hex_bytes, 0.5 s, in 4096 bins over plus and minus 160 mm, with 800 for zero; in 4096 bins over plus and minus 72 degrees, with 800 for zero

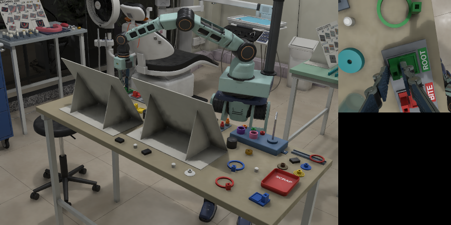R -229 775 2022, 0 100 1, 65 -1 76, 25. Base. Camera 1676, 1 41 91, 100 -3 0

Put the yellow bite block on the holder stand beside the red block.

802802773800800800D0B800800800
